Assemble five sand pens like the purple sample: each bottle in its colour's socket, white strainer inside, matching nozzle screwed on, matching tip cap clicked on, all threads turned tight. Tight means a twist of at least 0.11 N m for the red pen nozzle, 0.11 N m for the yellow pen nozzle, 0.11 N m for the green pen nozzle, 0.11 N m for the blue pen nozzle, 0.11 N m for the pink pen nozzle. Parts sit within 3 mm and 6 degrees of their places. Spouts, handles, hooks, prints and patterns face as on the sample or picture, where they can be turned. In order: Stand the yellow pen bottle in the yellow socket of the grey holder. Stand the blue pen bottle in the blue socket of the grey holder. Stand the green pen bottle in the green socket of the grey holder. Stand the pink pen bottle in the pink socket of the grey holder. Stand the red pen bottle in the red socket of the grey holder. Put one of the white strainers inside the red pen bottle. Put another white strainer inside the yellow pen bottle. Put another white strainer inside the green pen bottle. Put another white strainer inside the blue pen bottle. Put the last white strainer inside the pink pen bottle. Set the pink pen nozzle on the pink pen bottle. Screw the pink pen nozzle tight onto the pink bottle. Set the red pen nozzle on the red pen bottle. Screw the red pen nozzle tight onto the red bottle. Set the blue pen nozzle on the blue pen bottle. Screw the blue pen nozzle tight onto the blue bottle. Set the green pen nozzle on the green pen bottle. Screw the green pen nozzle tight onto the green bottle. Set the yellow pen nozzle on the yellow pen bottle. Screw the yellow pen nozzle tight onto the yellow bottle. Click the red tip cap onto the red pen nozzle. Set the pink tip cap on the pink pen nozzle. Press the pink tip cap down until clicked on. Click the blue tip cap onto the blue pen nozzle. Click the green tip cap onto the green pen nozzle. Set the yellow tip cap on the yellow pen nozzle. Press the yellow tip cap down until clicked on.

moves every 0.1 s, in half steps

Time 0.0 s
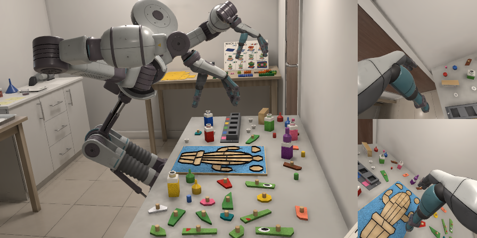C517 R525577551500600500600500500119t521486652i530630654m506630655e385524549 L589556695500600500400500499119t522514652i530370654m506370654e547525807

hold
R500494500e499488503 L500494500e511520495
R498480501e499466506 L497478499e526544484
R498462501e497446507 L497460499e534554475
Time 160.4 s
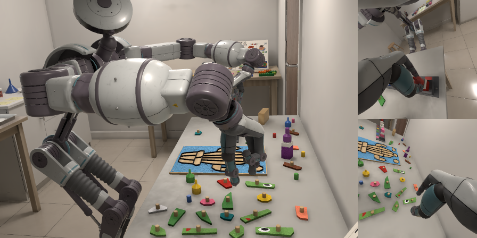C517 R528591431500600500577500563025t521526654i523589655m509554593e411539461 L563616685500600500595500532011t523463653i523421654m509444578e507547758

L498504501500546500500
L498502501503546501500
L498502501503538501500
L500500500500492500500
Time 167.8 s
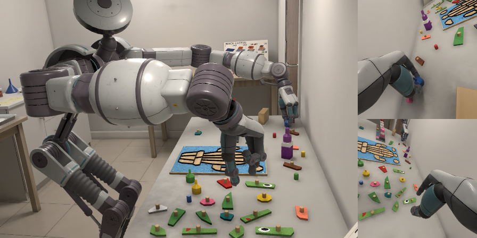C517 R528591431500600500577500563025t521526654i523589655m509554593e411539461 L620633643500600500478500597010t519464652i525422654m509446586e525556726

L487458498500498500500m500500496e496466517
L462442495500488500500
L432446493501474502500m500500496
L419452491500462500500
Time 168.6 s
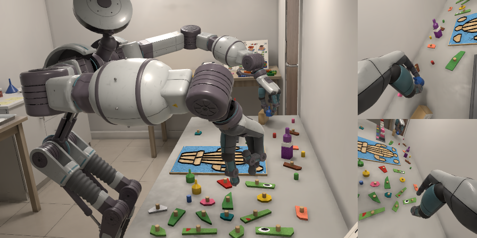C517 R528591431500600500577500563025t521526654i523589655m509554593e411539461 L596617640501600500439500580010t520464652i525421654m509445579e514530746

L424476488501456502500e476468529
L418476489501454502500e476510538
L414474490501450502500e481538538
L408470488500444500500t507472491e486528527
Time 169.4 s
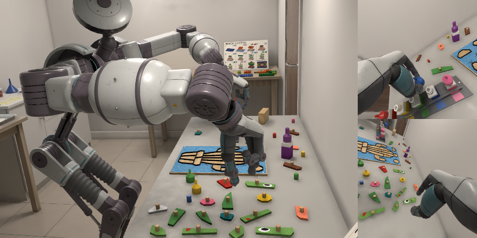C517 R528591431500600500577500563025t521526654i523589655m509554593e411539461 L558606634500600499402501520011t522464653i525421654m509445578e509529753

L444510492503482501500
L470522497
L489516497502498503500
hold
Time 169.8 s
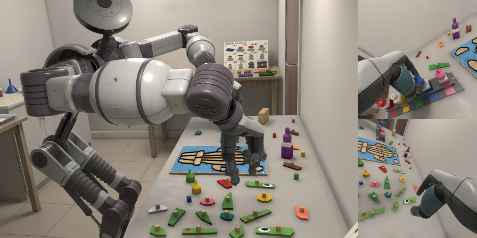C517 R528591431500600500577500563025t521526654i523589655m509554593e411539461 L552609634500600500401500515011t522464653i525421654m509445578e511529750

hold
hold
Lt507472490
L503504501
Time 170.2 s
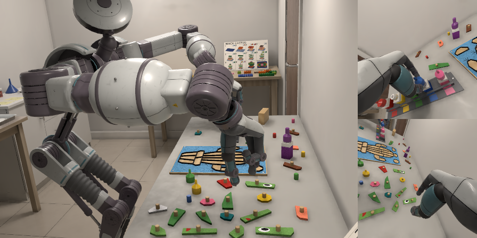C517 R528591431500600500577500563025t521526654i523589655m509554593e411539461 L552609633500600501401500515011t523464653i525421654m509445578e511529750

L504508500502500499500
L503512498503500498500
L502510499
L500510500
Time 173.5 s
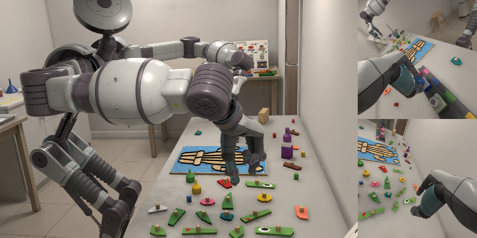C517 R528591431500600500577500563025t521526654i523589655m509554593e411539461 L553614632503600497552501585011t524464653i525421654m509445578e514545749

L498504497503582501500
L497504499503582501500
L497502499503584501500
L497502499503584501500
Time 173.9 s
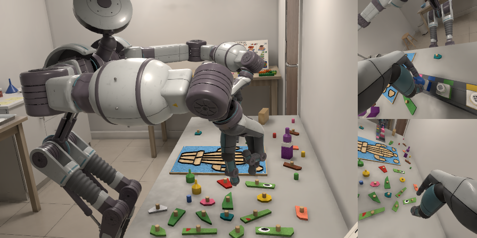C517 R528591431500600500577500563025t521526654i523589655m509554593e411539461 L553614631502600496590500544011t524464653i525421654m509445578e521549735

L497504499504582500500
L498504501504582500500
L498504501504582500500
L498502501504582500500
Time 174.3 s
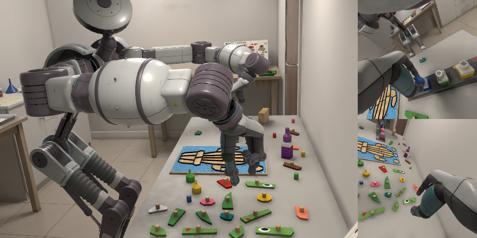C517 R528591431500600500577500563025t521526654i523589655m509554593e411539461 L552614631499600496599500489011t524464653i525421654m509445578e527551722

L498502501503582498500
L498502501503584498500
L498502501503582498500
L501504502503582498500
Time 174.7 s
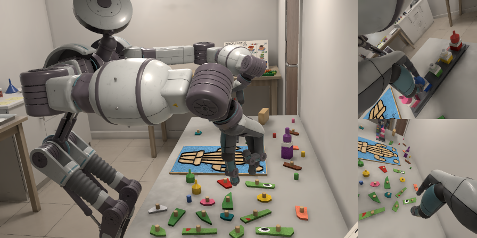C517 R528591431500600500577500563025t521526654i523589655m509554593e411539461 L552614632498600497578500437011t524464653i525421654m509445578e529550713

L501502502503578498500
L501502502503554498500
L501502502502524499500
hold
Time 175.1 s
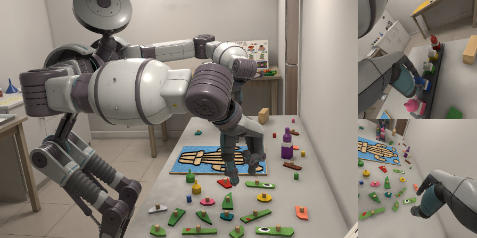C517 R528591431500600500577500563025t521526654i523589655m509554593e411539461 L551614632498600499549500413011t523464653i525421654m509445578e530542710

hold
hold
Le501490497
L502502499500500500500t501484496i501515495
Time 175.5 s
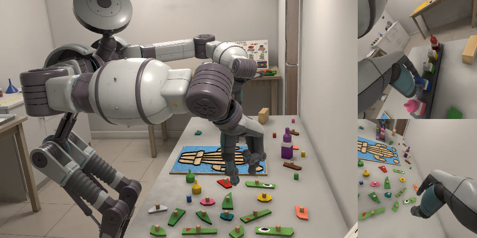C517 R528591431500600500577500563025t521526654i523589655m509554593e411539461 L552614632498600499549500413011t523464652i525421654m509445578e530541709

L500502500500502500500t500499500i500502500e500480496
L502502499500504500500t500501500i500499500e500482496
Le499486498
Lt501500500
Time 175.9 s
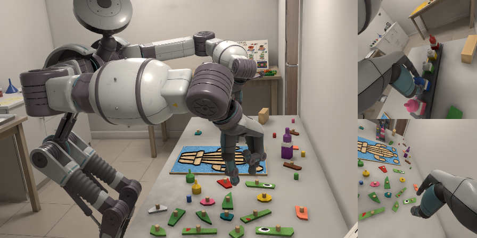C517 R528591431500600500577500563025t521526654i523589655m509554593e411539461 L552614632497600499547500412014t523466653i525419655m509445578e530538709

Lt500501500i500499500
L500502500501480497500t500503500i500497500
L500500500501438497500t500503500e499512510
L503500501501402497500
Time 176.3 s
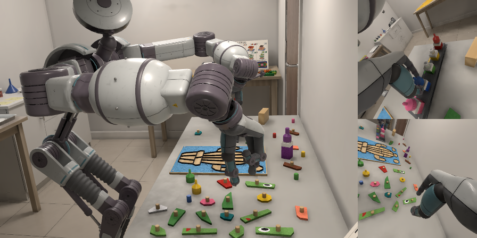C517 R528591431500600500577500563025t521526654i523589655m509554593e411539461 L552614632499600499561500421018t523469653i525416655m509445578e530539709

L504500500502388499500i499499500m500501505e491514539
L504500500500386500500t499501500m500500507
L503498501500388500500i499499500m500499509e481510565
L501500502498388501500i499499500m500500508
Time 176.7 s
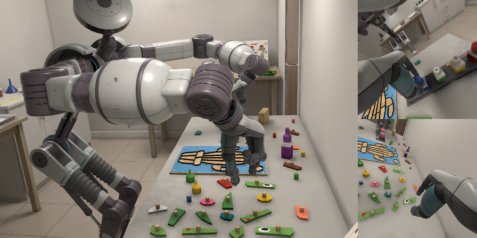C517 R528591431500600500577500563025t521526654i523589655m509554593e411538461 L552614632501600500597499477019t522470653i524415655m509445584e528542718

L503496501496388500500i499499500m500501506e468506590
L501498502496388500500i499499500m500500503
L502498503496388500500m500500502e452494605
L499498503496388500500m500500502
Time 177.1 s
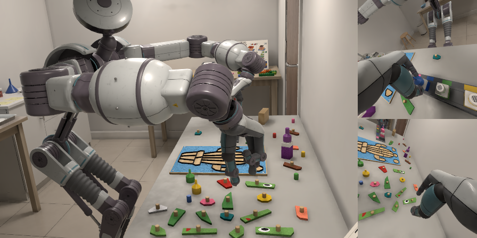C517 R528591431500600500577500563025t521526654i523589655m509554593e411538461 L553615632501600502581499559020t522470653i523414655m509445591e521542736

L501496502494388499500e441482602
L499498503496394500500
L501498502494406499500
L500498500496416498500e457468557
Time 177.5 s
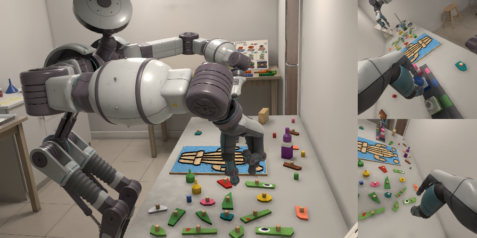C517 R528591431500600500577500563025t521526654i523589655m509554593e411538461 L553614632500600501522499598020t522470653i523414655m509446593e510539753

L500498500496426498500
L498498501497434499500e473456528
L498498501497440499500
L497498499499442498500e487450506
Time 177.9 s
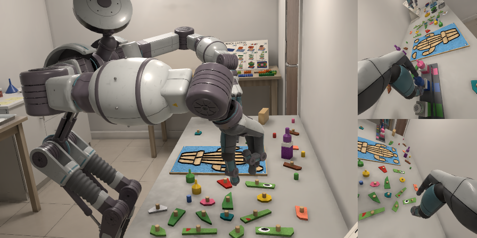C517 R528591431500600500577500563025t521526654i523589655m509554593e411538461 L553614632500600500474500597020t522470653i523414655m509446593e505530758

L498502501499442498500
L498498501499442498500e494474499
L498498501499442498500
L497498499499442498500
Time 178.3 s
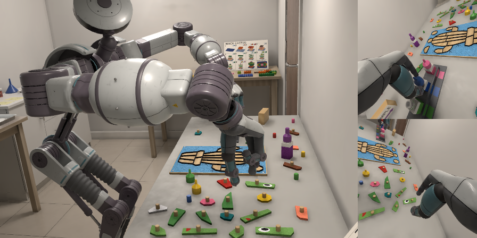C517 R528591431500600500577500563025t521526654i523589655m509554593e411539461 L553614633500600500439500579020t522470653i523414655m509446593e504525759

L499500498499434498500
L500500500502426499500e524506471
L499500498502416499500
L499500498502404499500e550498429
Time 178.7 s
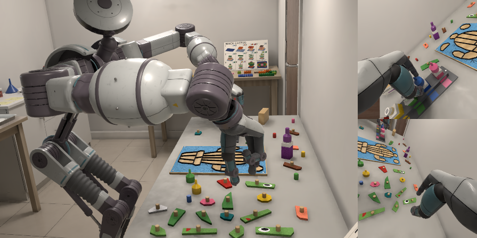C517 R528591432500600500577500563025t521526654i523589655m509554593e411539461 L553614633500600500408500540020t522470653i523414655m509446593e508527754

L498500497502394499500e561496408
L497500499502390499500e563492393
L497502499502388499500
L496502498503388501500e556506381
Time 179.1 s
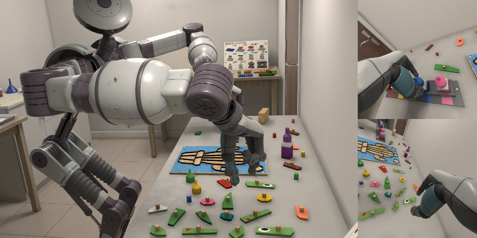C517 R528591431500600500577500563025t521526654i523589655m509554593e411539461 L552614633500600498406500467020t522470653i523414655m509446593e519528736

L498500497504402502500
L498498497506440501500
hold
hold
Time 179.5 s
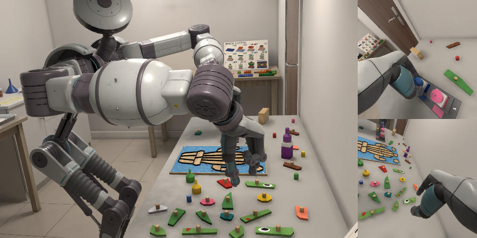C517 R528592431500600500577500563025t521526654i523589655m509554593e411539461 L552614632501600499430500429020t522470653i523414655m509446593e525529723

hold
hold
L500502500500502500500t499497500i500503500
L498502501500504500500t500493500i501507500
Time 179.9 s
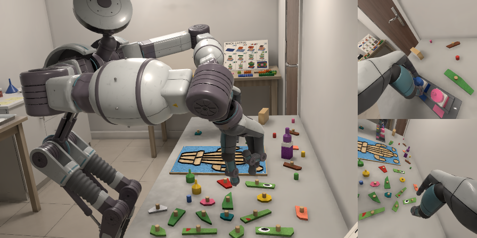C517 R528591431500600500577500563025t521526654i523589655m509554593e411539461 L552614632501600500429500429019t522470653i523414655m509446593e525529723

Lt499496500i500504500
Lt500496500i501504500
L500500500500522500500t500495499i501506499
L500502500500554500500t502484495i503517495m500500497
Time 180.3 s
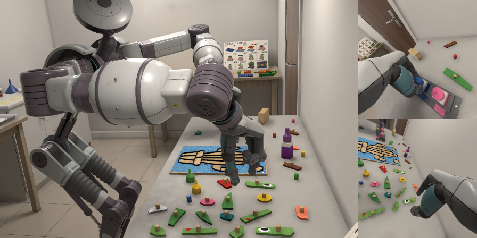C517 R528592431500600500577500563025t521526654i523589655m509554593e411539461 L552614632500600500422500437012t522465653i523419655m509446593e525529724

L501502502500574500500t502473491i504527490m500501496
L500502504500580500500t503473491i505528490
L501500502500582500500t503472491i505528490m500500496
L501500502500582500500m500500496
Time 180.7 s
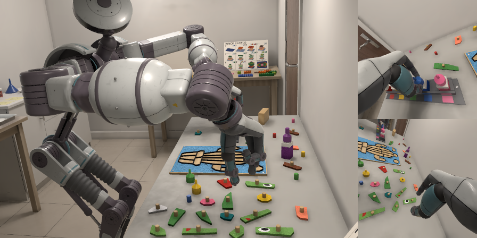C517 R528591431500600500577500563025t521526654i523589655m509554593e411539461 L552615633500600501402500480010t522464653i525421654m509446588e518530738

L503502501498582501500m500500496
L501502502498582501500m500500496
L501502502498582501500
L501502502498582501500m500500496
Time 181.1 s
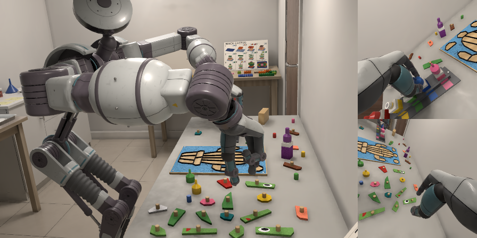C517 R528591431500600500577500563025t521526654i523589655m509554593e411539461 L552615633500600502409500542010t522463653i525421654m509446583e510532753

L503504501497582502500
L503504501497582502500m500499497
L503502501498580501500
L502502499498580501500
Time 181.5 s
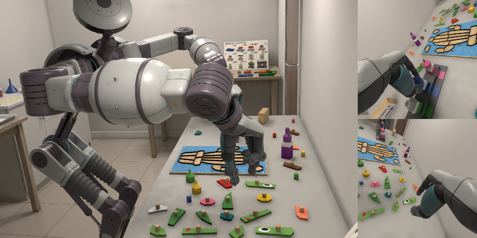C517 R528591431500600500577500563025t521526654i523589655m509554593e411539461 L553615633501600501445500584010t522463653i525421654m509445579e504532760

L502502499498578504500
L502504499498580504500
L502504499499584503500
L502504499500586500500
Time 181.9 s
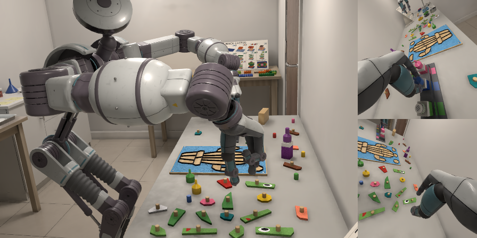C517 R528591431500600500577500563025t521526654i523589655m509554593e411539461 L553615632501600500490500600010t522463653i525421654m509445579e506536758

L502504499501584502500
L501502497501582502500
L501504497501582502500
L501504497501582502500
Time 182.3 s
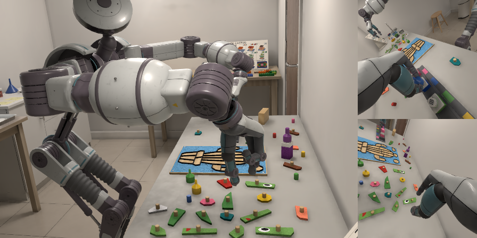C517 R528591431500600500577500563025t521526654i523589655m509554593e411539461 L553615632501600499552500586010t522463653i525421654m509445579e513544750

L501502497503582501500
L501502497503582501500t504473490m500499499
L499504498503582501500
L499504498503582501500
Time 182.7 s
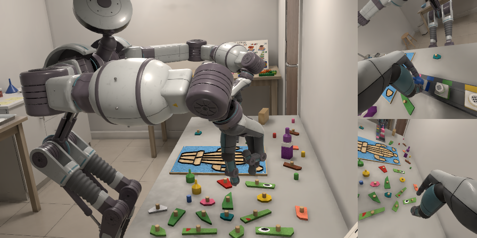C517 R528591431500600500577500563025t521526654i523589655m509554593e411539461 L552615632501600498589500545010t523463652i525421654m509444579e521548736

L499502498504582500500
L499502498504582500500
L499502498504582500500
L499502498504582500500
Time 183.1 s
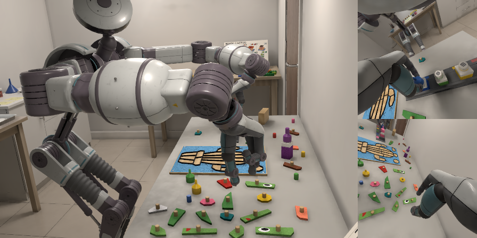C517 R528591431500600500577500563025t521526654i523589655m509554593e411539461 L552615632500600499600500491010t523463652i525420654m509444578e526550723

L499502498504582500500
L499502498503580498500
L498502501502580499500
L498502501502582499500
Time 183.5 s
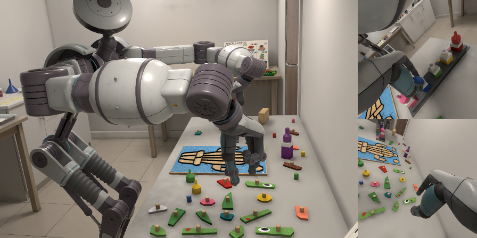C517 R528591431500600500577500563025t521526654i523589655m509554593e411539461 L552615632500600499580499440011t523463652i525421654m509444578e529550714

L500504500503582498500
L499502498503582498500
L498502501502570499500
L500502500502542499500
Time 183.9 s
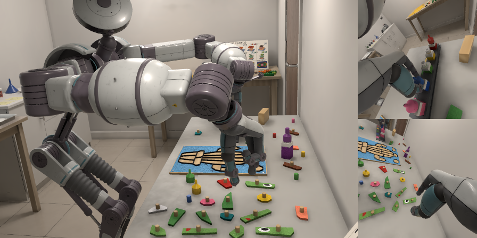C517 R528591431500600500577500563025t521526654i523589655m509554593e411539461 L552615632500600500540500408011t523463652i525421654m509444578e530542709

hold
hold
L500502500
Lt503477493i502524492e500490500
Lt501490497i500510497e499478498
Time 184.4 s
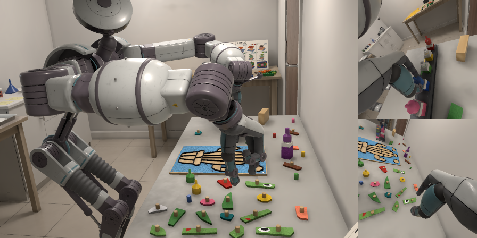C517 R528591431500600500577500563025t521526654i523589655m509554593e411539461 L552615632500600500537500407011t523463652i524421654m509444578e530540709

L500502500498504501500t500501500i501500500
Li502499500e499484498
hold
Lt499500500i500499500
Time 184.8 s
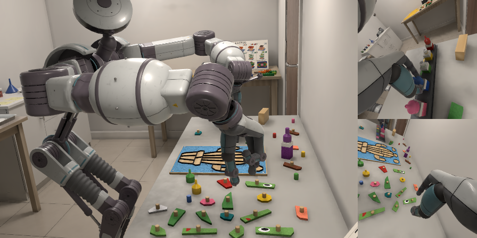C517 R528591431500600500577500563025t521526654i523589655m509554593e411539461 L552616632500600500535500406014t523465653i525419655m509444578e530537708

L500500500500496500500t500502500i500498500
L500498500500464500500t500504500i499496500
L502498499500424500500e499520510
L503498501498396501500i499499500m500501504e496520524
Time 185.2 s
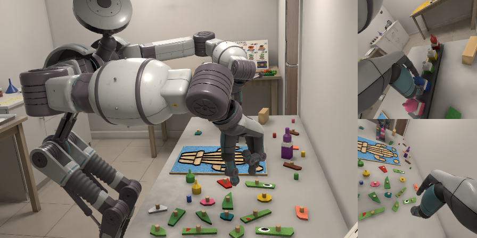C517 R528591431500600500577500563025t521526654i523589655m509554593e411539461 L552615632501600500557500418019t523469653i524415655m509444578e530539709

L504498500498390501500t499501500i499500500m500502508
L503498501498392501500i499500500m500502509e488518550
L502500499498392501500i499499500m500501509
L503500501498392501500m500499506e478512572
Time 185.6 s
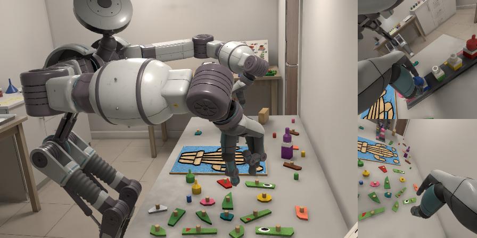C517 R528591431500600500577500563025t521526654i523589655m509554593e411539461 L552615632501600500598499478019t522469653i523415655m509447588e528542717

L503500501497392502500m500500503e471508583
L503496501496392500500m500499502
L501498502496392500500e458502599
L500498504496392500500
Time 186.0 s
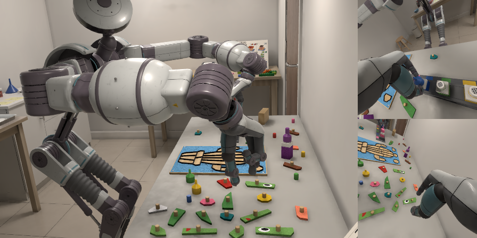C517 R528591431500600500577500563025t521526654i523589655m509554593e411538461 L553615632501600501587499550019t522470653i523414655m509446592e522543734

L502498503496392500500e445490602
L501498502496394500500
L501498502496398500500e446470580
L499498503496408500500
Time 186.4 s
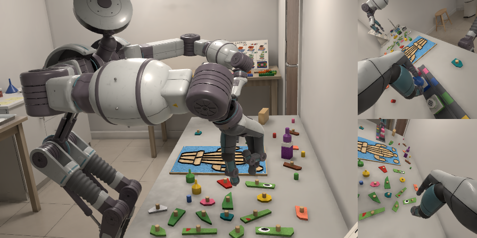C517 R528591431500600500577500563025t521526654i523589655m509554593e411539461 L553615632500600501532499595020t522470653i523414655m509445592e512540751

L498496501496420498500
L498502501497428499500
L500498500497434499500e475460525
L500500500497438499500
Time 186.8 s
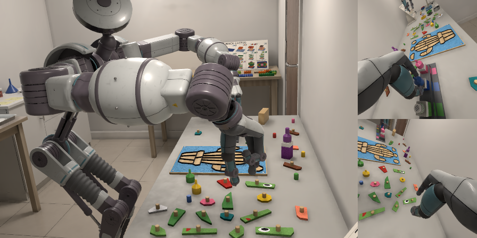C517 R528591431500600500577500563025t521526654i523589655m509554593e411538461 L553615633499600500480500598020t522470653i523414655m509445592e506533758

L498498501499442498500e487478510
L498498501501442497500e491506512
L498500501501440497500
L500500500499436498500
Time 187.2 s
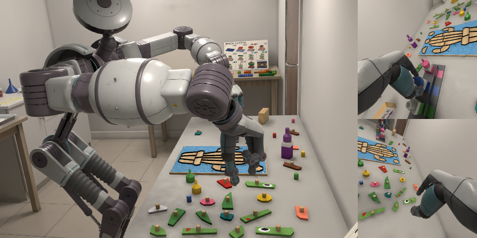C517 R528591431500600500577500563025t521526654i523589655m509554593e411539461 L553615633499600500443500582020t522470653i523414655m509445592e504532760

L499498498499434498500
L499500498500426500500e522508475
L499500498502418499500
L497502499502408499500e543504441
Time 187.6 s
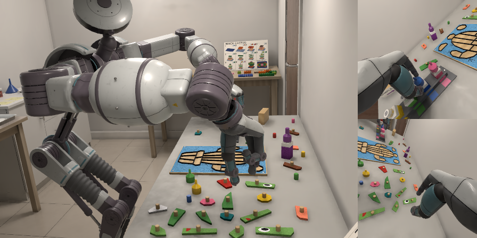C517 R528591431500600500577500563025t521526654i523589655m509554593e411539461 L552615633499600499410500544020t522470653i523414655m509445592e507534756

L497502499502400499500e557498420
L497500499502394499500
L499500498503392501500e564502390
L498500497504406500500
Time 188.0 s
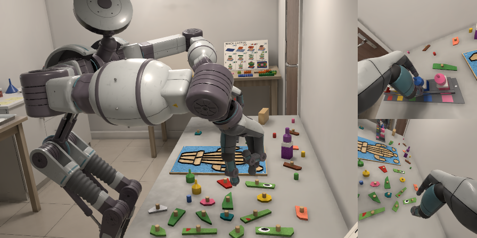C517 R528591431500600500577500563025t521526654i523589655m509554593e411539461 L552615633500600497403499475020t522470653i523414655m509445592e518534740

L498500497504442500500
L497500499
hold
hold
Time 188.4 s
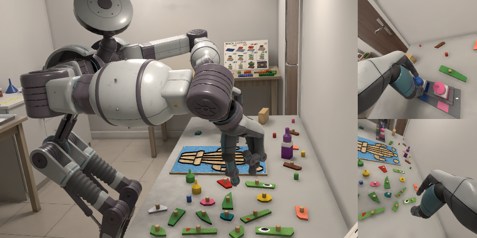C517 R528591431500600500577500563025t521526654i523589655m509554593e411540461 L552615632501600498413500451020t522470653i523414655m509445592e522535732

Lt500501500
L499500498503502501500t499497500i500504500
L500500500504504502500t499494500
Lt499491500i500505500
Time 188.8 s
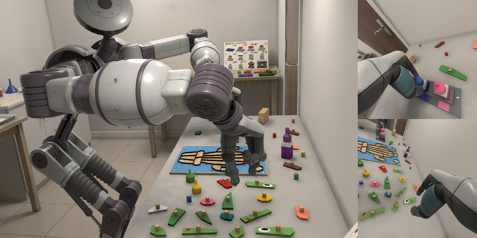C517 R528591431500600500577500563025t521526654i523589655m509554593e411540461 L552615633500600500412500452016t521467653i523417655m509445592e523535732

L500500500501502502500t500497500i500505500
L500500500500522500500t500501500i500501500
L502502499500552500500t501490497i502513496m500500498
L501504502500574500500t503478493i504523492m500501496
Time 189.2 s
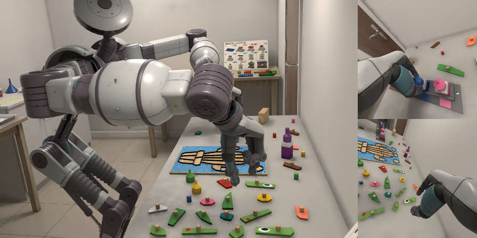C517 R528592431500600500577500563025t521526654i523589655m509554593e411540461 L552615632500600501406500467012t521465653i523419655m509445592e521535736

L500502504498582501500t503471490i505528490
L501502502498582501500m500500496
L501502502498582501500m500500496
L502502499498582501500m500500496
